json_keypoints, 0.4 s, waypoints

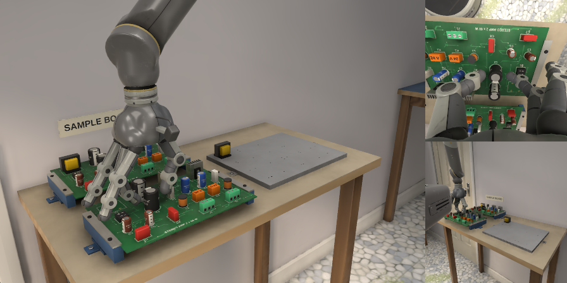R 663 40 67, -1 0 -100, 64 77 -1, 44, tips 0 -35 176, 30 107 170, 0 32 178, -30 113 167. Base. Camera 395 658 404, 21 -92 -34, -98 -21 -2
{"arm": {"points": [664.1, 40.1, 187.4, 642.3, 15.9, 67.5, 683.2, 64.9, 67.2], "thumb": [0.0, -34.7, 176.0], "index": [30.3, 106.9, 170.2], "middle": [0.0, 32.5, 178.1], "ring": [-30.3, 113.1, 166.7]}, "base": [0.0, 0.0, 0.000]}

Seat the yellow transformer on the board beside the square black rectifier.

{"arm": {"points": [664.2, 38.1, 197.9, 640.5, 11.5, 78.2, 685.6, 64.5, 77.7], "thumb": [0.0, -37.7, 175.9], "index": [30.3, 123.6, 157.9], "middle": [0.0, 35.9, 178.0], "ring": [-30.3, 124.1, 157.8]}, "base": [0.2, 0.0, 0.000]}
